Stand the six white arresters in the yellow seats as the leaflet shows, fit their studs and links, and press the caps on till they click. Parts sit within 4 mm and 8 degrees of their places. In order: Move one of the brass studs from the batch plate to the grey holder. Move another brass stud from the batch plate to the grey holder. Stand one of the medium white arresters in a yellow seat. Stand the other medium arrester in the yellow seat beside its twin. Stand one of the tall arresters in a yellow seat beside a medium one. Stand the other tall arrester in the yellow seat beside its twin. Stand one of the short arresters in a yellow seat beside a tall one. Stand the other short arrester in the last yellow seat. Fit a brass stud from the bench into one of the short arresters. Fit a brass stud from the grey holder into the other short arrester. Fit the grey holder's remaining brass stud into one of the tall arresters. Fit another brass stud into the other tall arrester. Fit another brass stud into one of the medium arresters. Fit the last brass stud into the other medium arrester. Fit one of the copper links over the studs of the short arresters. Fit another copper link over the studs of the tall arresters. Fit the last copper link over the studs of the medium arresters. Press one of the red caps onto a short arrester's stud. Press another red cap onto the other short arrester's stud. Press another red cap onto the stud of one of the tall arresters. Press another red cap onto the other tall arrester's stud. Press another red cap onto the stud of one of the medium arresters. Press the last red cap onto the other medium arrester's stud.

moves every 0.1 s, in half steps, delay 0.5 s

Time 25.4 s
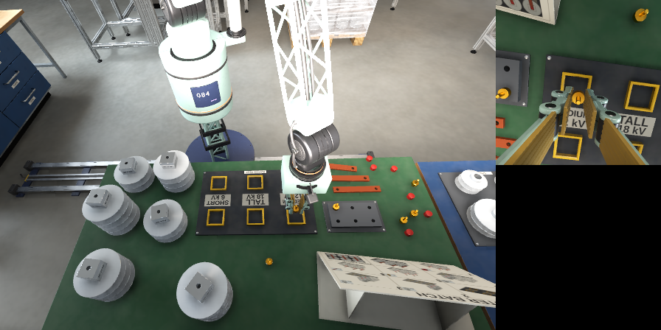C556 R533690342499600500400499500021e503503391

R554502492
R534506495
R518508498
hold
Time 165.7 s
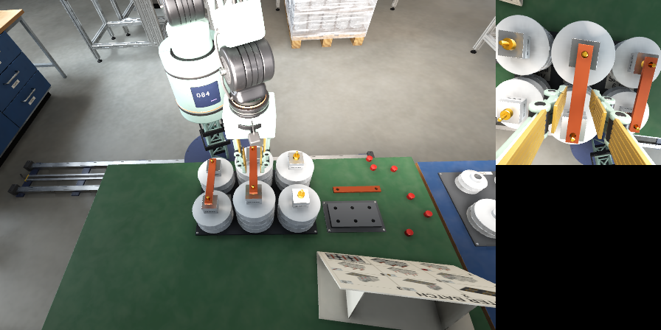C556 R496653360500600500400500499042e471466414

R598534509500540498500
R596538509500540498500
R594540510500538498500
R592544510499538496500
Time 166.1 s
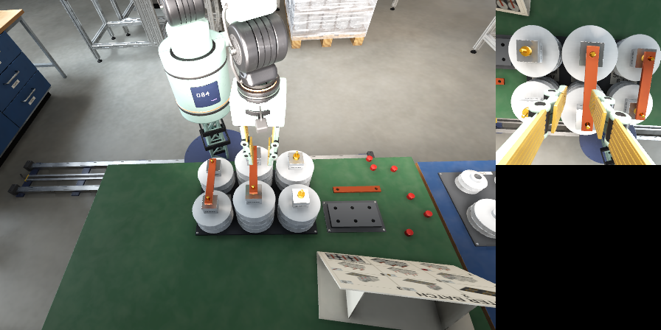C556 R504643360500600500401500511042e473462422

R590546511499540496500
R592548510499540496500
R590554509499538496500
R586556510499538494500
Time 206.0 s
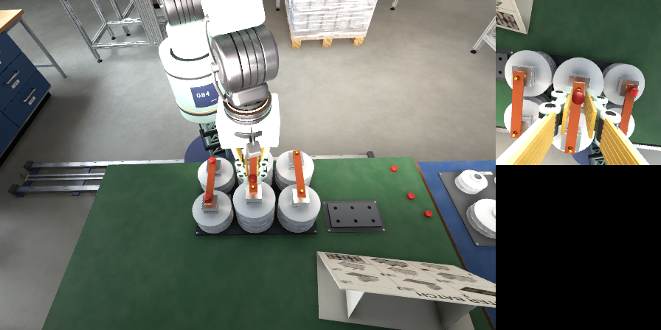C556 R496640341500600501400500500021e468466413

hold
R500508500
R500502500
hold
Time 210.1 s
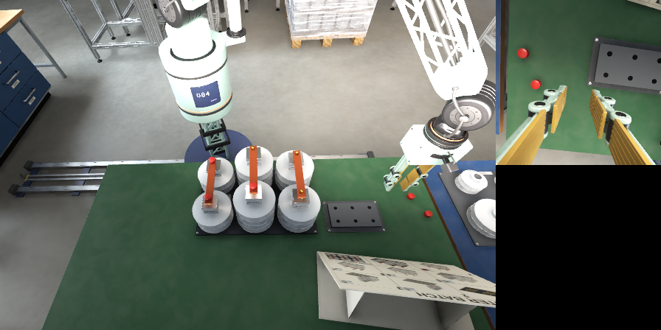C556 R617683358498600501400498500043e546524414

R512518499
hold
hold
hold
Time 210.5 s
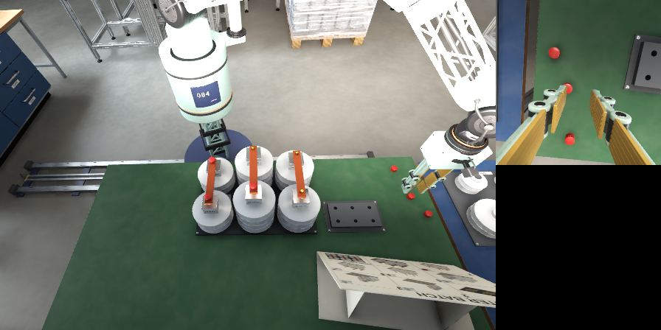C556 R635692361498600500400498500043e557542416

hold
R500524500
R500546500
R500554500
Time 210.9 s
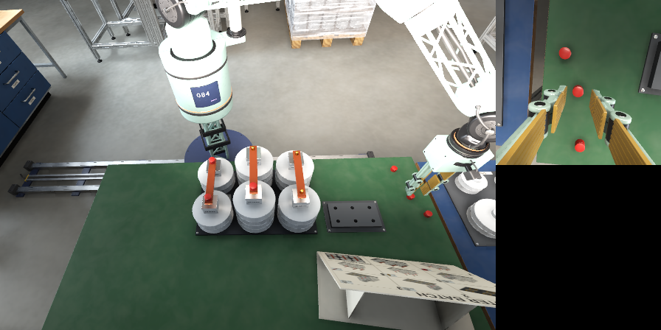C556 R639697361499600500400499500043e559546417

R500538500
R500518500
hold
R500500500
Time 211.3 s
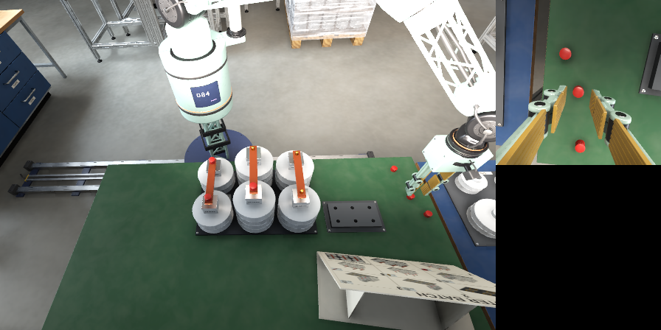C556 R639697361500600500400500500043e559546416

hold
R500500500500500500460
R500500500500500500460
R500500500500500500460
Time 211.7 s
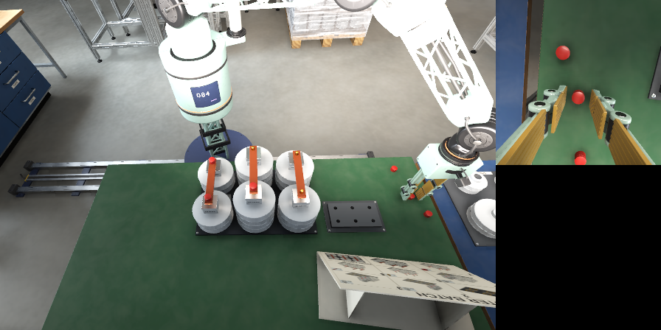C556 R639706361500600500400500500043e561552415

R500500500500500500468
hold
hold
R500494500
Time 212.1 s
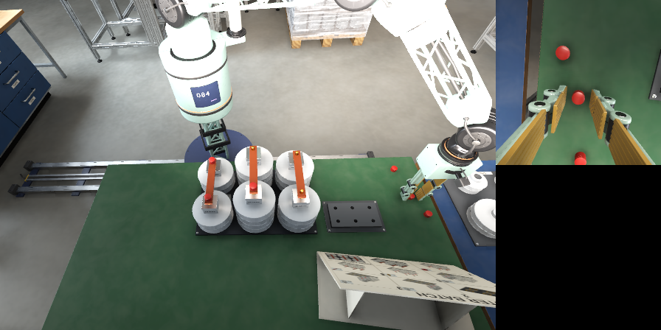C556 R639706361500600500400500500042e561552415

R496468501
R488436501
R468412503
R446410506
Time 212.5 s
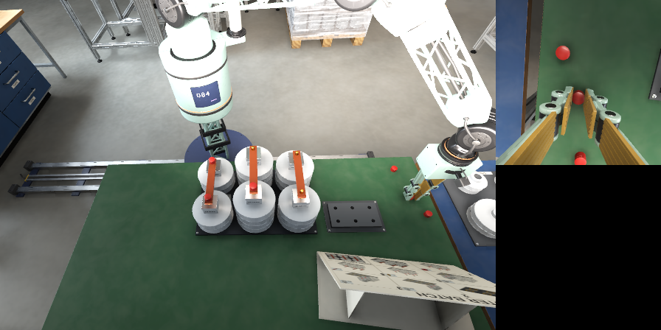C556 R639706361500600500400500500021e561552415

R424418509
R408430510
R396444513
R392452514
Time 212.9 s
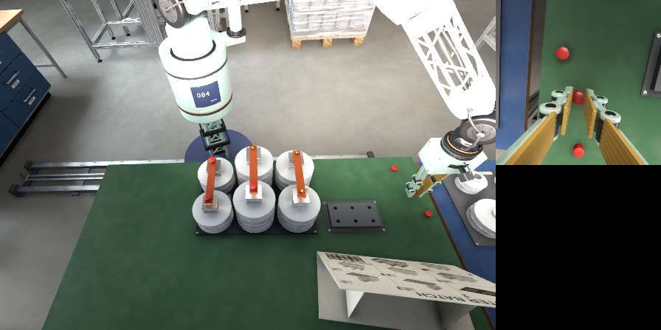C556 R638697361501600499400501500021e559546416

R392454512
R392456512
R390456512
R390456512
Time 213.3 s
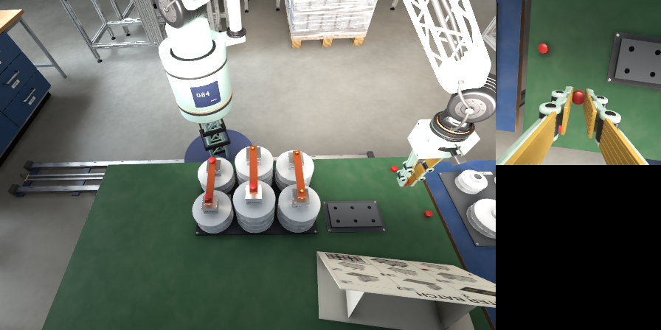C556 R621681363502600498400502500021e549523418

R390456512
R390456512
R392456512
R392458512
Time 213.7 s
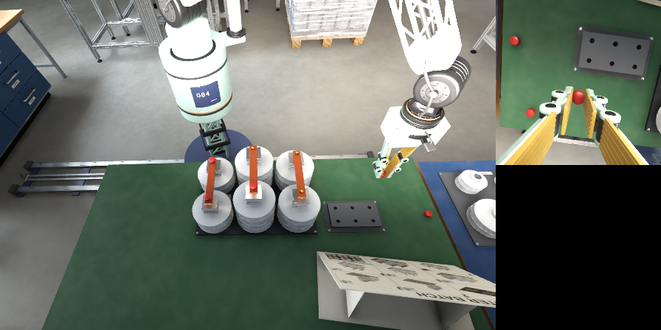C556 R599672366502600498400502500021e536504419

R392458514
R390458514
R392456512
R392456512
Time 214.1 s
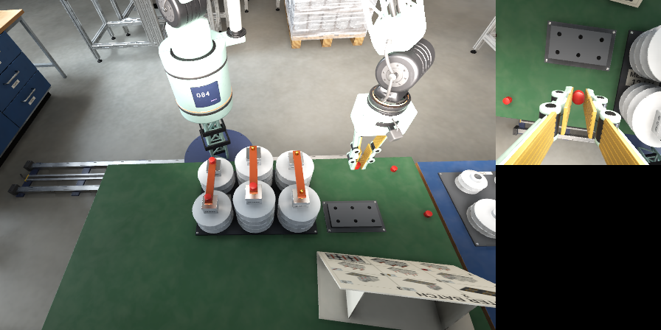C556 R576662368502600498400502500021e521489421

R392456512
R392456512
R390456512
R390458512
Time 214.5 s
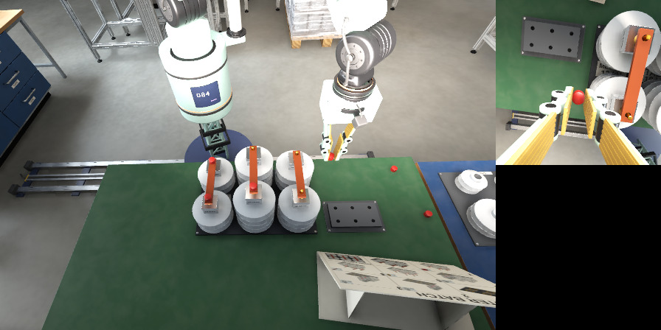C556 R554653371502600499400502500021e507476424

R392458512
R398460510
R408464510
R418472508
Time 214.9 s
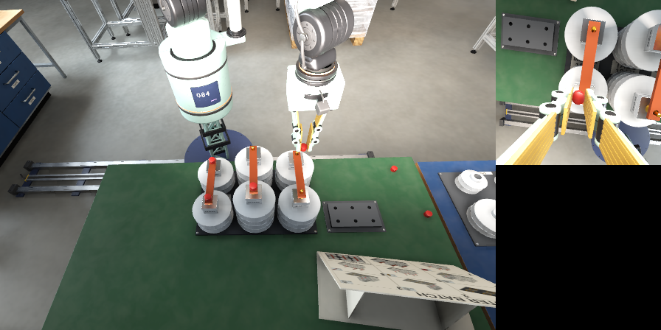C556 R532644374502600499400502500021e491464429

R434482507
R448490505
R466498503
R480504500
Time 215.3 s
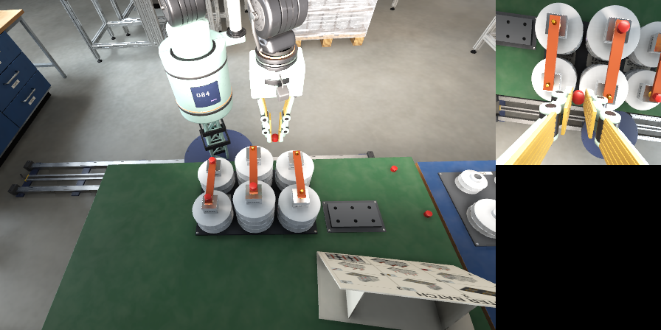C556 R510635376502600499400502500021e475455435

hold
hold
hold
R500524500
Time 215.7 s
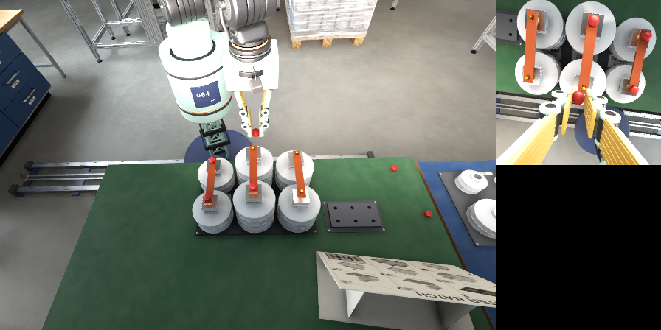C556 R497632378501600500400501500021e466451439

R500546500
R500556498
R500548500
R500542500
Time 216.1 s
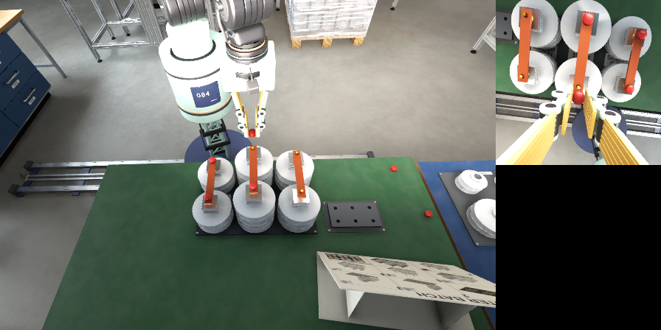C556 R496632378500600500400500500021e465451438

R500542500
R500540500
R500540500
R500526500
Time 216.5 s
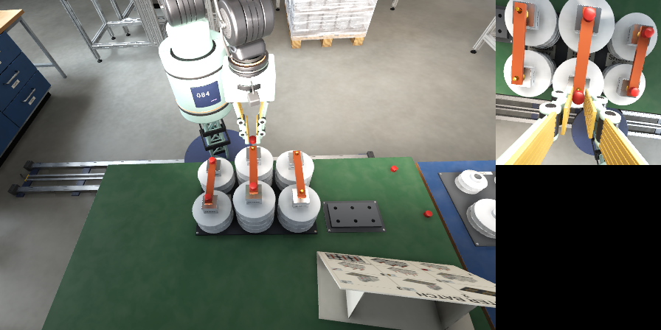C556 R495641378500600500400500500021e468454432

hold
R500508500
R500502500
hold
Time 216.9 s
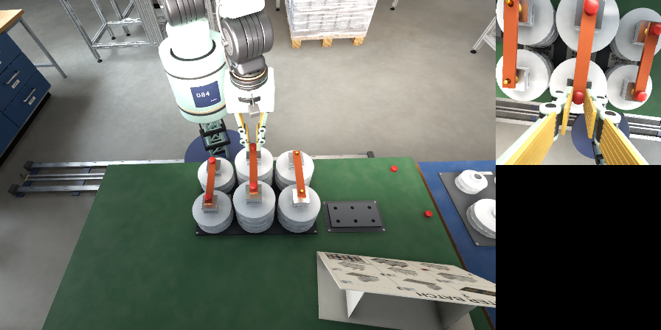C556 R496650378500600500400500500021e471459426

hold
hold
R500500500
hold
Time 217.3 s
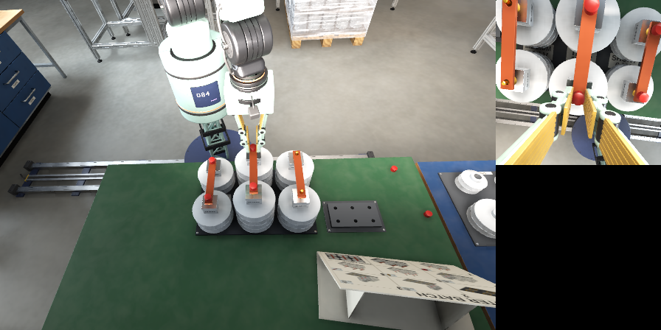C556 R495650378500600500400500500020e472460424

hold
hold
R500500500500500500522
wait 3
R500498500
R504476501
R513450503
